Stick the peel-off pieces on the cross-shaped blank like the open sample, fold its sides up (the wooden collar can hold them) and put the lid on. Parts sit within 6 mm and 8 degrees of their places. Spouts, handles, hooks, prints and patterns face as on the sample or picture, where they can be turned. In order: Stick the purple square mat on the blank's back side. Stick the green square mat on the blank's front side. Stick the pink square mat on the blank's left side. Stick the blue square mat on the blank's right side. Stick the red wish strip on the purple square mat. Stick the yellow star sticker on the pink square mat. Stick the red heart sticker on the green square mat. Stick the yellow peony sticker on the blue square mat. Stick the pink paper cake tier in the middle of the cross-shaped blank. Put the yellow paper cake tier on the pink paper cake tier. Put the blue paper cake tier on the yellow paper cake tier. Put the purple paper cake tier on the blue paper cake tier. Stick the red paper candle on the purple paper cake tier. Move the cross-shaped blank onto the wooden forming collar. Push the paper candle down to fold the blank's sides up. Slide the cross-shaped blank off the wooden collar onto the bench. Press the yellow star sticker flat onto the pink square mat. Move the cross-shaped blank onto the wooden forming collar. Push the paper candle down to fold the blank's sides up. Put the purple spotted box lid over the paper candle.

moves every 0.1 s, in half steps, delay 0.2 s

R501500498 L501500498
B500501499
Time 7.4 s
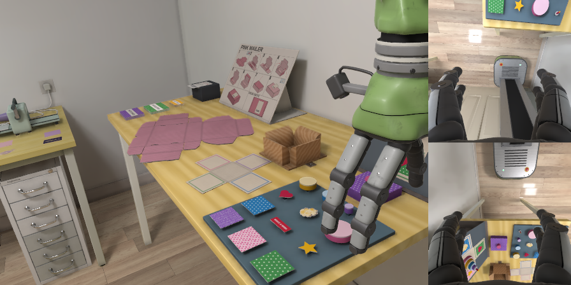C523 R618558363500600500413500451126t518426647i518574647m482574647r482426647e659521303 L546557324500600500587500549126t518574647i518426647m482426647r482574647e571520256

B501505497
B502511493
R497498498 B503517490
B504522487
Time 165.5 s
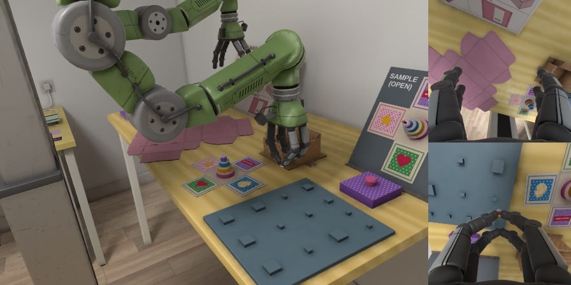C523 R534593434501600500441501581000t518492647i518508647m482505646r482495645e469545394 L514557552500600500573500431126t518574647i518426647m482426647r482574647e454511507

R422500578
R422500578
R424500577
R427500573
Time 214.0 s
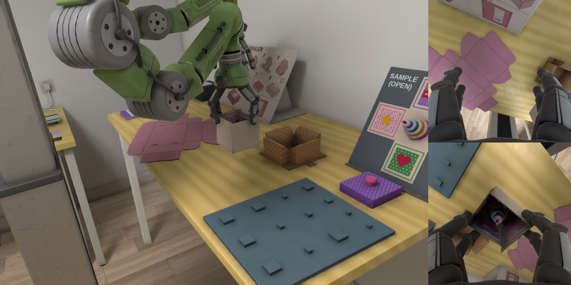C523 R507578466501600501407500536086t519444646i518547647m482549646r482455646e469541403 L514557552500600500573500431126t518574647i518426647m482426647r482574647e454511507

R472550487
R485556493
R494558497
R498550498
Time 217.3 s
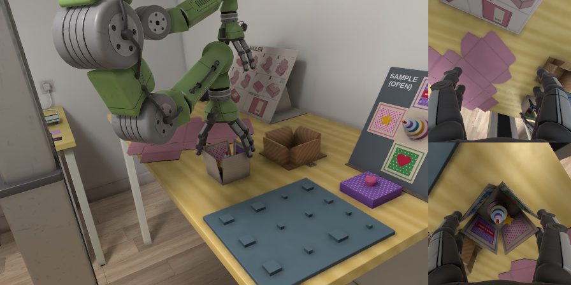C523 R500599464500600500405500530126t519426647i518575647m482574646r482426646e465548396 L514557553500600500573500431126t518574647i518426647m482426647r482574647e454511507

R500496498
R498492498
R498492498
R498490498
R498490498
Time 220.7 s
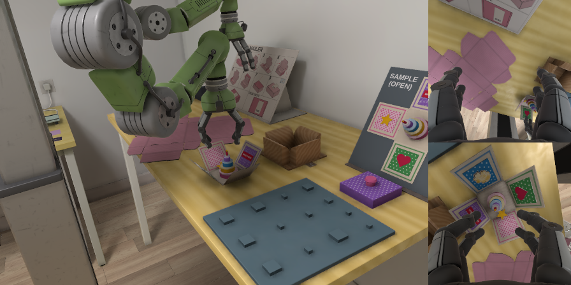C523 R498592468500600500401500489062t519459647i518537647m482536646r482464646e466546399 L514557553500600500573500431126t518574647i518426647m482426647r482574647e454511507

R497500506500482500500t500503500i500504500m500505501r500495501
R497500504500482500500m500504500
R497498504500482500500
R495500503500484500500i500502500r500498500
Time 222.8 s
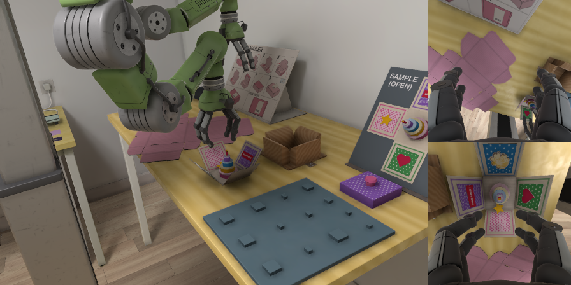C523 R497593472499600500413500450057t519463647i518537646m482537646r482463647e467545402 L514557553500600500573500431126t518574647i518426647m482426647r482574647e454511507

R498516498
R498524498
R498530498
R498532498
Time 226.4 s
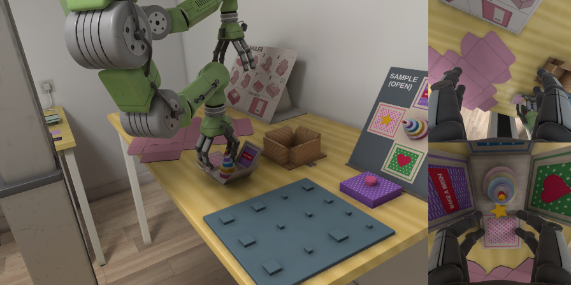C523 R495613477497600505412500452057t519463647i518537646m482537646r482463647e467548403 L514557552500600500573500431126t518574647i518426647m482426647r482574647e454511507

hold
R498496498
R500496498500498500500t500503500i500497500m500497500r500503500
R500496500t500509500i500492500m500492500r500509500
R500498500500498500500t500512500i500488500m500488500r500512500
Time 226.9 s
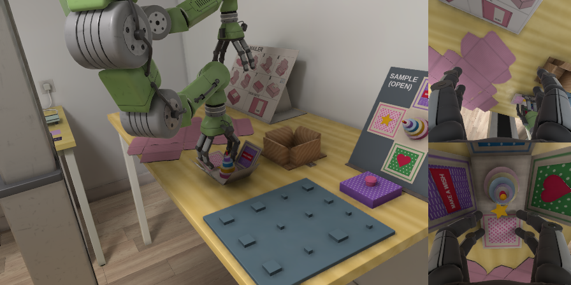C523 R495612477497600505412500452057t519463647i518537646m482537646r482463647e467548403 L514557553500600500573500431126t518574647i518426647m482426647r482574647e454511507

Rt500502500i500498500m500498500r500503500
Rt500505498i500492498m500492498r500508498
Rt500503500i500497500m500497500r500504500
Rt500504500i500496500r500504500
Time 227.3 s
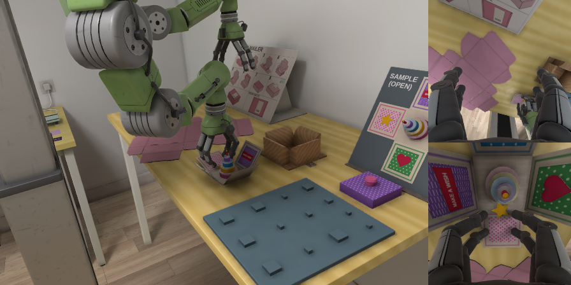C523 R495612477497600504413500451039t519473647i518528647m482528647r482472647e467548403 L514557553500600500573500431126t518574647i518426647m482426647r482574647e454511507

Rt500505499i500494499m500494499r500507498
Rt500499500i500501500m500501500r500501500
Rt500503499i500496499m500496499r500505499
R498500498t500499501i500501501m500501501r500497501
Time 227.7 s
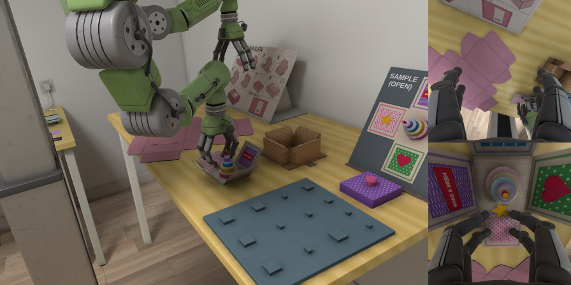C523 R495612477497600504413500451030t519477646i518523646m482524646r482478646e467548403 L514557553500600500573500431126t518574647i518426647m482426647r482574647e454511507

R498504498t500502500i500496500m500496500r500503500
R498508498t500499501i500501501m500501501r500497501
R498508498
R498508498
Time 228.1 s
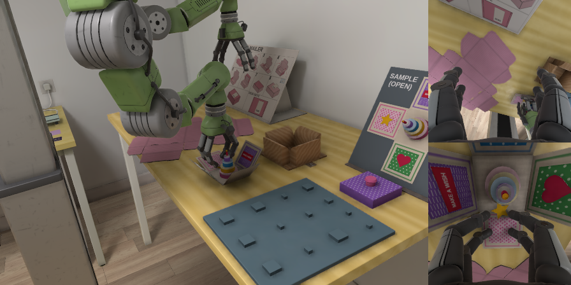C523 R495613477497600504413500451029t519477646i518522646m482522646r482479646e467548403 L514557553500600500573500431126t518574647i518426647m482426647r482574647e454511507

R500506498
R500504498i500501500
hold
hold
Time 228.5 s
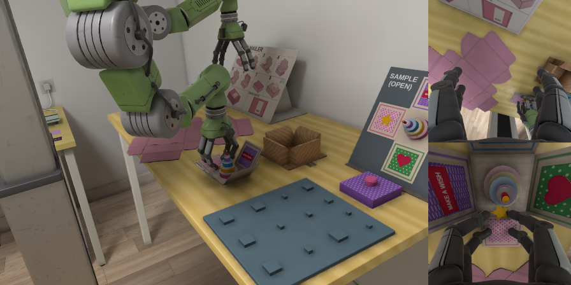C523 R495614477497600504413500451031t519476647i518523647m482524647r482477647e467548403 L514557553500600500573500431126t518574647i518426647m482426647r482574647e454511507

hold
R498500498
R498500498500502498500t500503500i500497500m500497500r500503500
Rt500505500i500495500m500495500r500505500
Rt500505500
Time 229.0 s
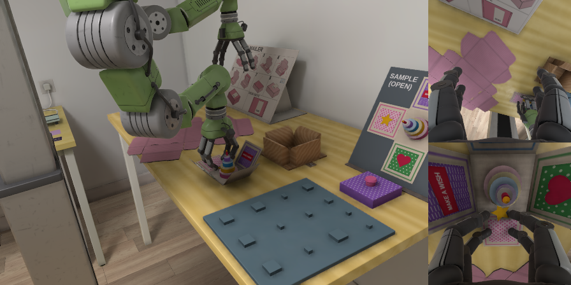C523 R495615477497600505413500451031t519476647i518524647m482524647r482477647e467548403 L514557553500600500573500431126t518574647i518426647m482426647r482574647e454511507

Rt500505500i500495500m500495500r500505500
Rt500505500i500495500m500495500r500505500
Rt500505500i500495500m500495500r500505500
Rt500502499i500496499m500497499r500503499
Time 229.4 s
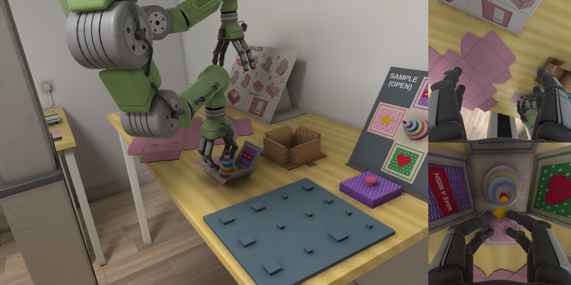C523 R495615477498600505412500452021t519482647i518519647m482518647r482482647e467548403 L514557553500600500573500431126t518574647i518426647m482426647r482574647e454511507

Rt500504498i500492497m500494497r500506497
hold
hold
R500496498
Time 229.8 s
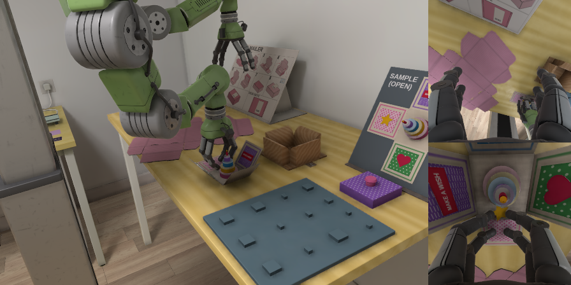C523 R495614477498600505413500452018t519484646i518518647m482514646r482487646e467548403 L514557552500600500573500431126t518574647i518426647m482426647r482574647e454511507

R498492498
R498482500
R495472503
R490472512496502499500
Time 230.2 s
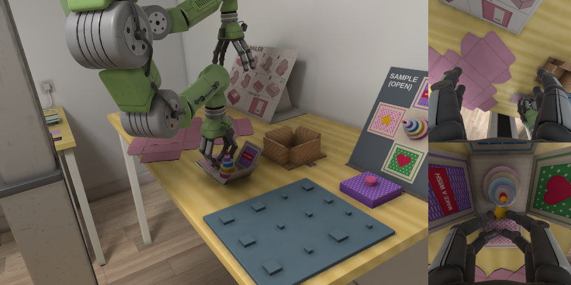C523 R495614477498600504413500452018t519484646i518518647m482510644r482490644e467548403 L514557553500600500573500431126t518574647i518426647m482426647r482574647e454511507

R482482521494502497500
R482490523494500497500
R485494518494500497500
R492496511
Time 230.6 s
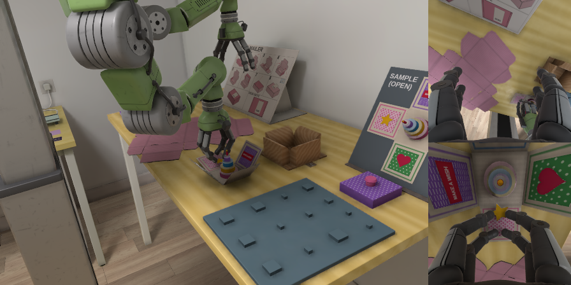C523 R493609481499600502412500452018t519484646i518518647m482510644r482490644e467547407 L514557552500600500573500431126t518574647i518426647m482426647r482574647e454511507

R495498505500500500500
hold
hold
hold
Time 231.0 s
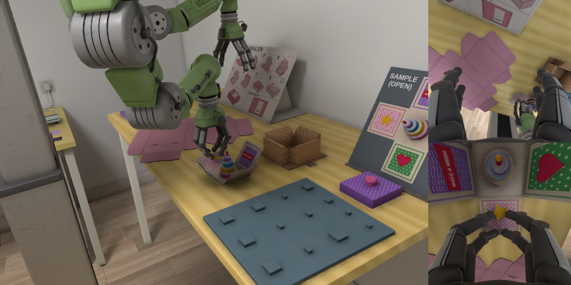C523 R491609483500600500412500452018t519484646i518518647m482510644r482490644e467547409 L514557553500600500573500431126t518574647i518426647m482426647r482574647e454511507

hold
R492496509511500506500
R487496518520498512500
R492500511524498512500
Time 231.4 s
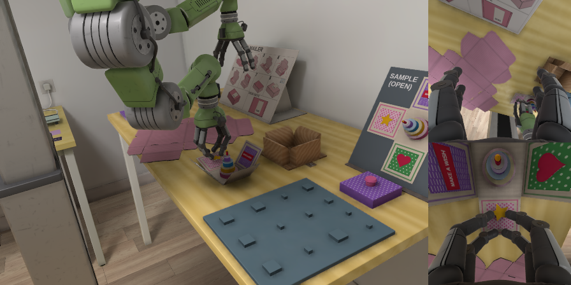C523 R491608483499600501412500452018t519484646i518518647m482510644r482490644e467547409 L514557553500600500573500431126t518574647i518426647m482426647r482574647e454511507

R498504498524498512500
R501508494517500509500
R499512496
R498512500
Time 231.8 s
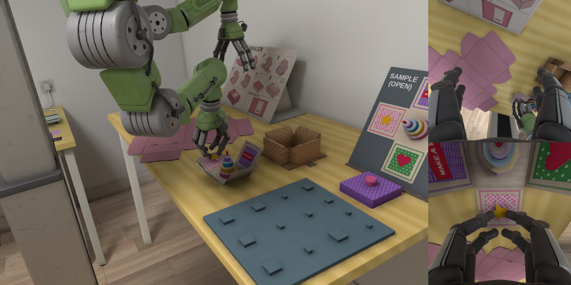C523 R489609486490598517413500451018t519484646i518518647m482510644r482490644e467548404 L514557553500600500573500431126t518574647i518426647m482426647r482574647e454511507

R498510502
R498506502496500497500
R498504502493500495500
R495506503489500492500
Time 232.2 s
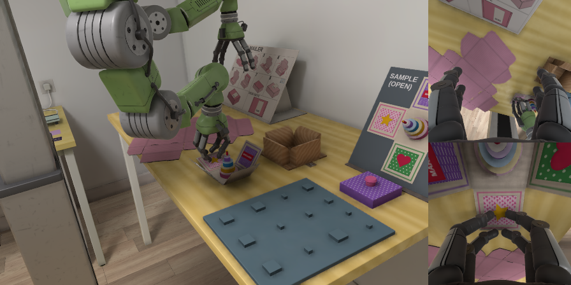C523 R489611486490598518413500451018t519484646i518518647m482510644r482490644e466549402 L514557553500600500573500431126t518574647i518426647m482426647r482574647e454511507

R496508501485500491500
R497508504483500491500
R497508504483500491500
R497508504487500492500
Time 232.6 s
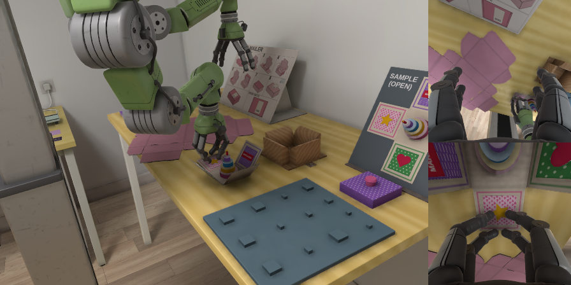C523 R489613487496600507413500451018t519484646i518518647m482510644r482490644e467547408 L514557552500600500573500431126t518574647i518426647m482426647r482574647e454511507

R498506500491500494500
R498504498
R498504498
hold
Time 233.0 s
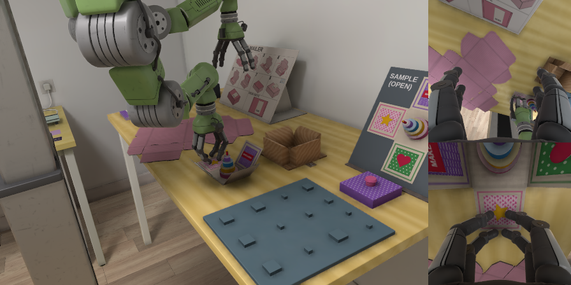C523 R489615487500600500413500451018t519484647i518517646m482510644r482490644e468547412 L514557553500600500573500431126t518574647i518426647m482426647r482574647e454511507

hold
hold
R499502496
R499500496t500503499i500495498m500502501r500498501
Rt500498499i500500499m500507502r500492502
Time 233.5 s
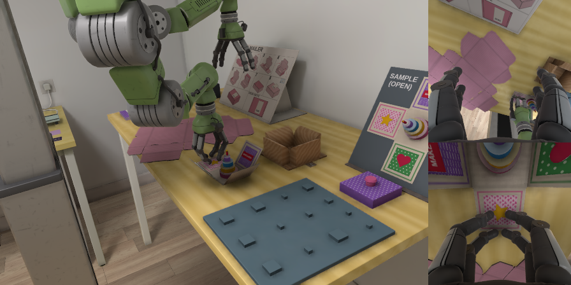C523 R489615487500600500413500451018t519483646i518517646m482510644r482490644e468546413 L514557552500600500573500431126t518574647i518426647m482426647r482574647e454511507

Rt500495500i500504500m500511503r500489503
hold
Rt500495501i500505501r500494501
hold
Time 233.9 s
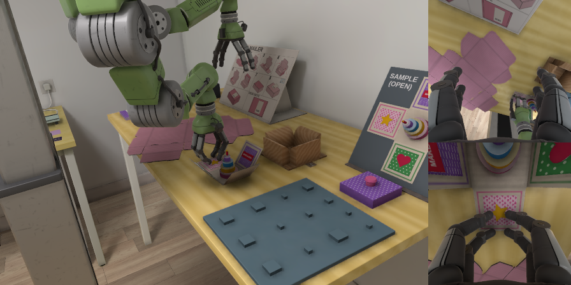C523 R488615487500600500413500451023t519480646i518519646m482519646r482481646e468547412 L514557553500600500573500431126t518574647i518426647m482426647r482574647e454511507

Rt500497501i500503501
Ri500503501
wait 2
R498498498t500497500i500505501m500502500r500498500
R500496498
R502490500500502500500i500505501m500502500
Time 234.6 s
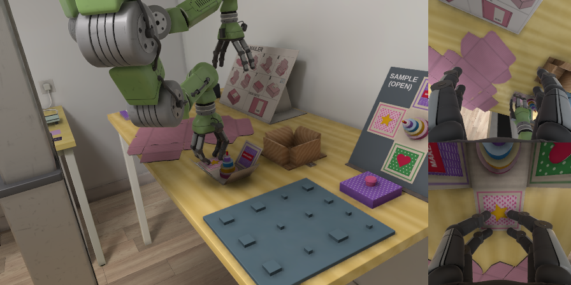C523 R488615487500600500413500451028t519477647i518521646m482521647r482478647e468546412 L514557553500600500573500431126t518574647i518426647m482426647r482574647e454511507

R504486501500504500500t500501500i500501500
R502484500i500499499
R500486498i500498499
R498488498
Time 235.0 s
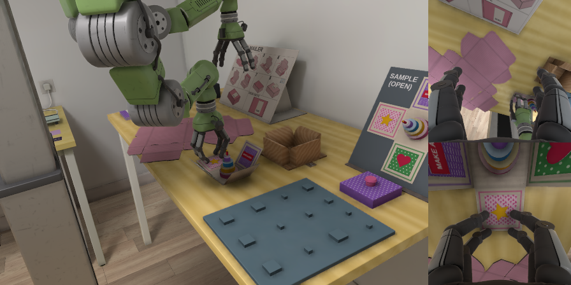C523 R489613487500600500412500453034t519475647i518526647m482523647r482477647e468546413 L514557553500600500573500431126t518574647i518426647m482426647r482574647e454511507

Ri500499500
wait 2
Rt500506500i500495500m500495500r500505500
hold
R500498498t500506500i500495500m500495500r500505500
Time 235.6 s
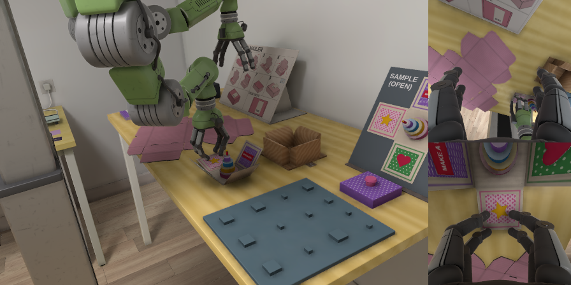C523 R489611487500600500412500453031t519476647i518524647m482523647r482477647e468546413 L514557553500600500573500431126t518574647i518426647m482426647r482574647e454511507

Rt500506500i500495500m500495500r500505500
Rt500506500i500495500m500495500r500505500
Rt500506500i500495500m500495500r500505500
Rt500504500i500495500m500494500r500505500
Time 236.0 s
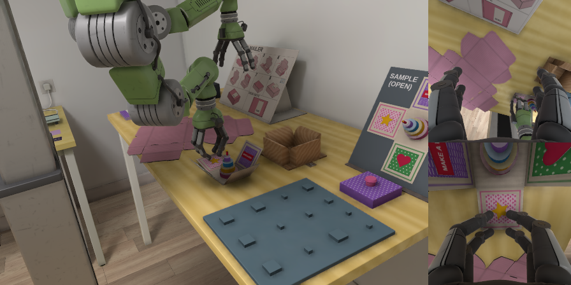C523 R489611487500600500412500453019t519483647i518519647m482518647r482482647e468546413 L514557553500600500573500431126t518574647i518426647m482426647r482574647e454511507

Ri500495500r500505500
Rt500503499i500497499m500496499r500503499
Rt500506498i500492497m500492497r500508497
R498502498t499500500i500498500m500499500r500501500
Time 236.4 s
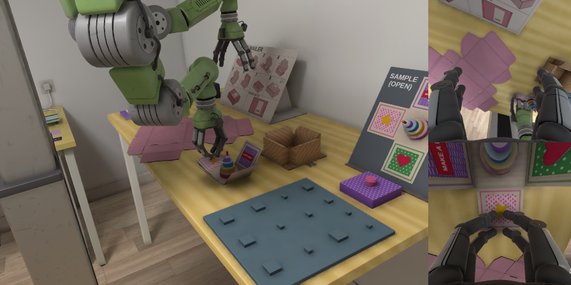C523 R489611487500600500412500453006t519490647i518512647m482511647r482488647e468546413 L514557553500600500573500431126t518574647i518426647m482426647r482574647e454511507

R498506498t500498501
R500510498t500497501
R500510498
R500510498
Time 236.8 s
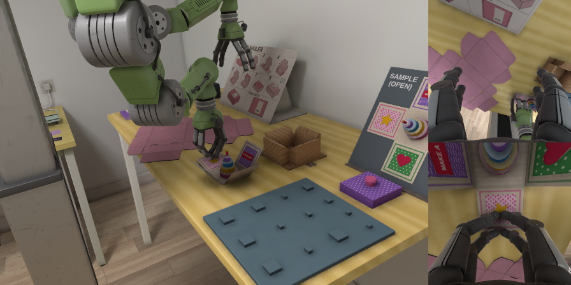C523 R489612487500600500412500453003t518491647i518509646m482509646r482491646e468546413 L514557553500600500573500431126t518574647i518426647m482426647r482574647e454511507

R498508498
R498506498
R498504498
R498504498
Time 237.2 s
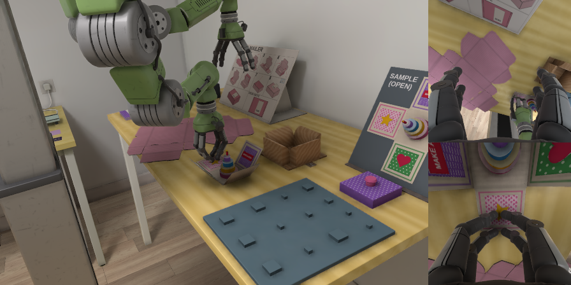C523 R489614487500600500412500453003t518490647i518510646m482509647r482490646e468546413 L514557553500600500573500431126t518574647i518426647m482426647r482574647e454511507

hold
R499506496
hold
hold
Ri500501501
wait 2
R499502496
R499496496t500499500
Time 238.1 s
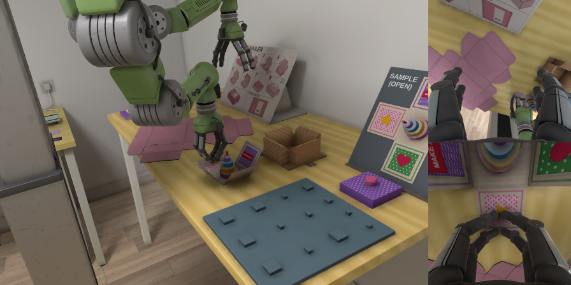C523 R489614487500600500412500453003t519490646i518510646m482510647r482490646e468546413 L514557552500600500573500431126t518574647i518426647m482426647r482574647e454511507

R499490496
R500484498502498500500t500497500i500503500m500503500r500497500
R498480498
R498478498m500503500
R499480496t500493500i500507500m500507500r500493500
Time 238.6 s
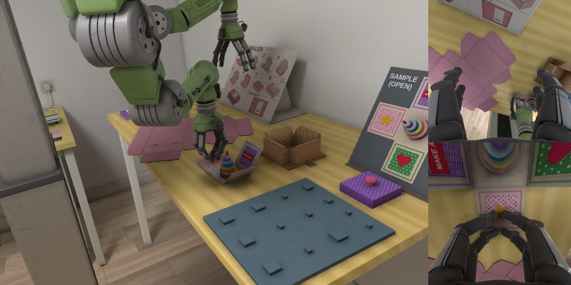C523 R489612487500600500412500452007t518488646i518511647m482511647r482489646e468546412 L514557553500600500573500431126t518574647i518426647m482426647r482574647e454511507

R499482492t500488500i500512500m500512500r500488500
R500484488t500484500i500517500m500517500r500483500
R504486487t500483500i500519500m500519500r500481500
R507488485t500485500i500516500m500516500r500484500
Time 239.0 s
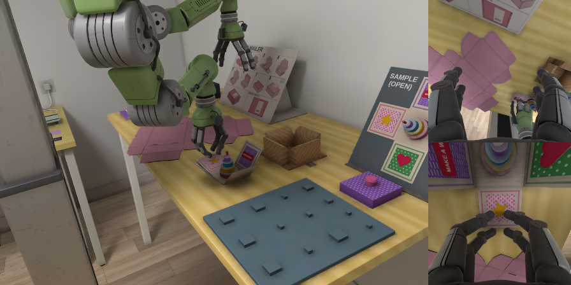C523 R489609487500600501412500452019t518482647i518517647m482517647r482483646e468546412 L514557553500600500573500431126t518574647i518426647m482426647r482574647e454511507

R507492481
R510494479
R510494477t500499500
R510494477
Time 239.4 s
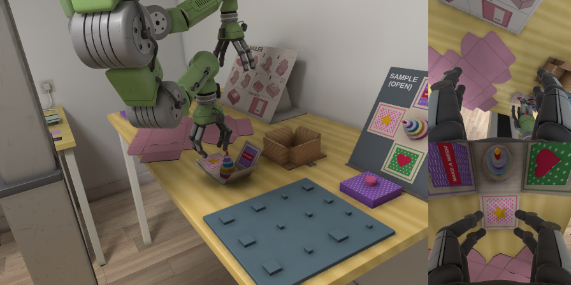C523 R491606483500600501412500452058t518462647i518537647m482536647r482463646e467546409 L514557553500600500573500431126t518574647i518426647m482426647r482574647e454511507

R510496477
R510498477
R510500479
R510500477
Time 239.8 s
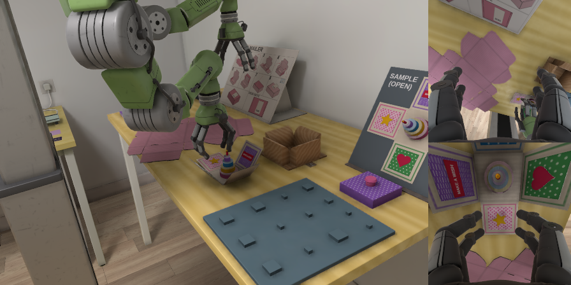C523 R493605479500600501412500452059t518462647i518538647m482537647r482462646e467547405 L514557553500600500573500431126t518574647i518426647m482426647r482574647e454511507

R510500477
R512498476
R513500474
R513500472
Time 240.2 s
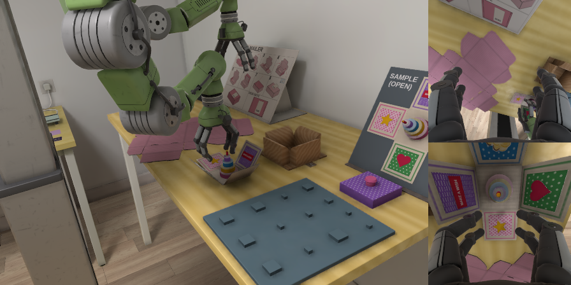C523 R495605475500600501412500452059t518462647i518538647m482537647r482462646e466547403 L514557553500600500573500431126t518574647i518426647m482426647r482574647e454511507

R516502466
R518502463
R519504459
R521504457
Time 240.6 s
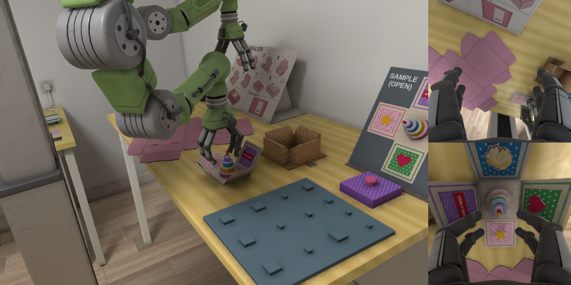C523 R498606469500600501412500452059t518462647i518538647m482537647r482462646e465547399 L514557553500600500573500431126t518574647i518426647m482426647r482574647e454511507

R521506457
R518508465
R513510470
R510510477
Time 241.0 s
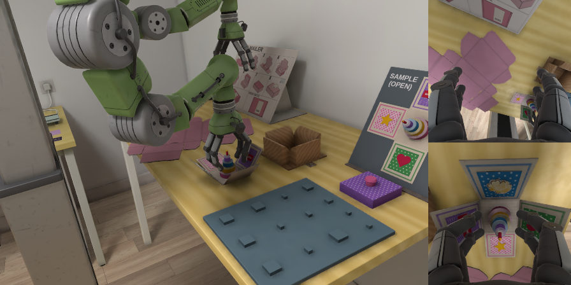C523 R503607460500600501412500452059t518462647i518538647m482537647r482462646e463548393 L514557552500600500573500431126t518574647i518426647m482426647r482574647e454511507

R507508483
R506506487
R506506487
R504508487
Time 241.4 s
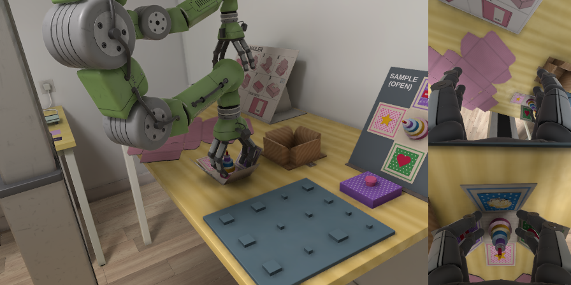C523 R506609455500600501412500452059t518462647i518538647m482537647r482462646e462548391 L514557552500600500573500431126t518574647i518426647m482426647r482574647e454511507

R504508487
R506508487
R506510489
R504512490
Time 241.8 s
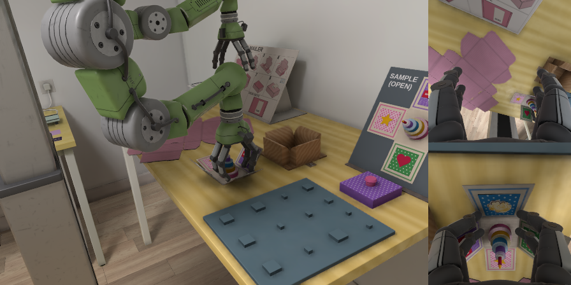C523 R507611453500600500412500452059t518462647i518538647m482537647r482462646e461548390 L514557552500600500573500431126t518574647i518426647m482426647r482574647e454511507

R502512490
R501510492
R501510494
R501508496
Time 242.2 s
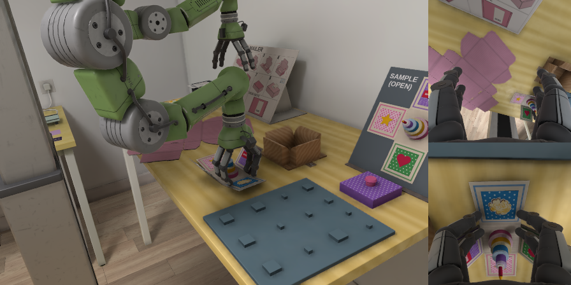C523 R508613451500600501412500452059t518462647i518538647m482537647r482462646e461548389 L514557552500600500573500431126t518574647i518426647m482426647r482574647e454511507

hold
hold
hold
R498496498
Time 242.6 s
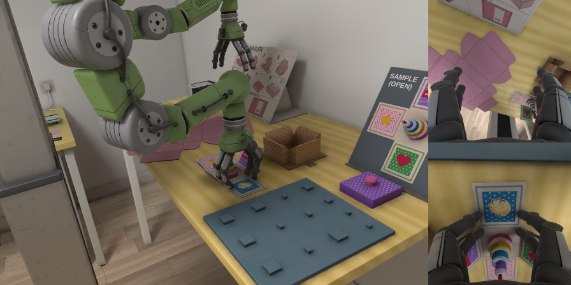C523 R508615450500600500412500452060t518462647i518538647m482537647r482462646e461549389 L514557552500600500573500431126t518574647i518426647m482426647r482574647e454511507

R498492498
R498484500
R498476502
R495470505
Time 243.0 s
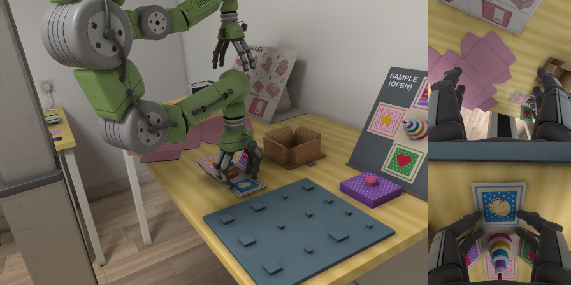C523 R508614450500600500412500452060t518462647i518538647m482537647r482462646e461548389 L514557552500600500573500431126t518574647i518426647m482426647r482574647e454511507

R492464509500502500500i500499500m500499500r500501500
R489458518500508500500t500504499i500494499m500494499r500506499
R484456526500518500500t500502500i500498500m500498500r500502500
R482460534500534500500t500505500i500495500m500495500r500505500
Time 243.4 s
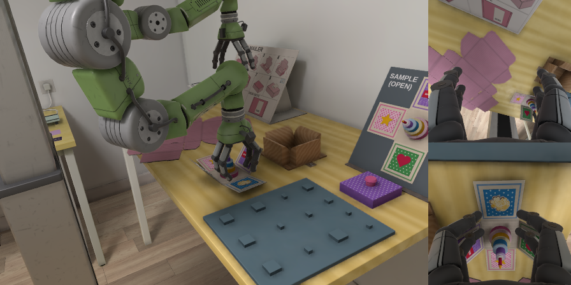C523 R508608452500600501412500453059t518462647i518538647m482537647r482462646e461548389 L514557552500600500573500431126t518574647i518426647m482426647r482574647e454511507

R480466535500550502500t500505500i500495500m500496500r500504500
R483472532500562502500m500495500r500504500
R484478526500572500500t500501500i500498500m500499500r500501500
R487486518500578500500t500504499i500494499m500493499r500507499
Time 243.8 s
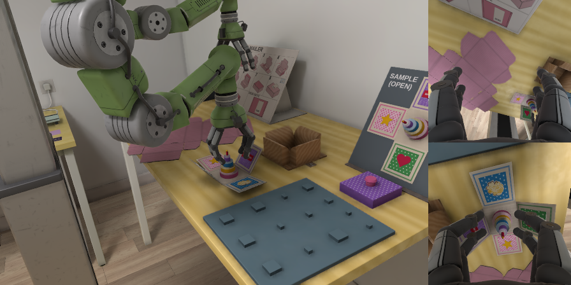C523 R504599459500600500402500481048t518468646i518532647m482532646r482468646e464547394 L514557552500600500573500431126t518574647i518426647m482426647r482574647e454511507

R492490513500582500500t500501500i500499500m500499500r500501500
R495494507500584500500t500502500i500497500m500497500r500503500
R498498502500584500500t500505500i500492499m500493499r500507499
R498500500502580502500t500500501i500499500m500499500r500501500
